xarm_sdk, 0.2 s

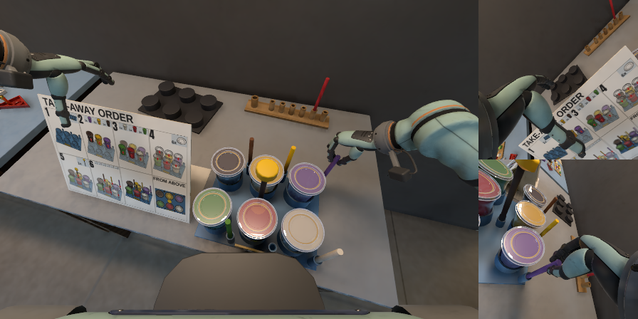R 382 -247 175, 0 0 -100, 71 70 0, 6, tips 13 30 105, 20 49 106, 6 47 106. L 417 293 326, 0 0 -100, -97 24 0, 81, tips 13 24 95, 18 -102 96, 3 -103 97. Base. Head 0 52. Camera 108 0 584, 56 0 -83, 0 -100 0
right.set_servo_cartesian([381.6, -246.7, 175.1, 179.9, 0.1, 134.7])
right.set_gripper_position(61)
right.move_thumb(13.3, 29.7, 105.3)
right.move_index(20.1, 48.8, 105.7)
right.move_middle(5.7, 47.2, 106.0)
left.set_servo_cartesian([416.6, 293.4, 325.6, -179.8, -0.2, -104.0])
left.set_gripper_position(850)
left.move_thumb(12.6, 24.1, 95.3)
left.move_index(18.0, -102.4, 96.2)
left.move_middle(3.0, -103.0, 96.6)
base.move(0.0, 0.0, 0.0)
head.move(0.0, 51.6)

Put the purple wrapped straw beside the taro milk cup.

right.set_servo_cartesian([382.0, -247.0, 172.7, 179.9, 0.3, 134.7])
right.set_gripper_position(0)
right.move_thumb(13.1, 32.6, 104.3)
right.move_index(20.0, 48.1, 105.5)
right.move_middle(5.5, 44.4, 105.4)
left.set_servo_cartesian([416.7, 293.6, 325.4, -179.8, -0.3, -104.0])
left.move_thumb(12.6, 24.3, 95.2)
left.move_index(17.7, -102.3, 96.4)
left.move_middle(3.4, -103.0, 97.0)
